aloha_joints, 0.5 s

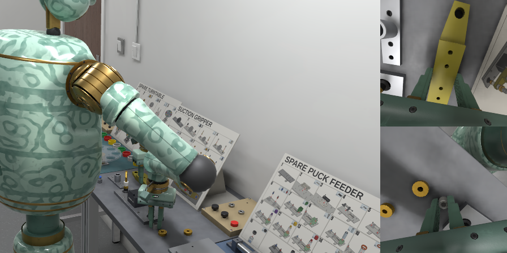R joints 43 47 -86 118 71 -93 63, 285 -187 17, 0 0 -100, -64 77 0, 15. L joints 74 17 -110 77 96 -73 -14, 456 90 24, 0 0 -100, 98 -19 0, 40. Torso joints 407. Base. Camera -520 -1181 741, 65 70 -30, 75 -66 7
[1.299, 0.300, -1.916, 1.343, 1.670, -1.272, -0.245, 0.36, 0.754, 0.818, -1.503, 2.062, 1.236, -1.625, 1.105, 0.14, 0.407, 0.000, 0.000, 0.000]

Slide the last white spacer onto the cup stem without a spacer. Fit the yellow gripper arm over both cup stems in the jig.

[1.325, 0.314, -1.912, 1.381, 1.687, -1.295, -0.223, 0.28, 0.825, 0.841, -1.457, 2.195, 1.392, -1.784, 1.510, 0.09, 0.407, 0.000, 0.000, 0.000]
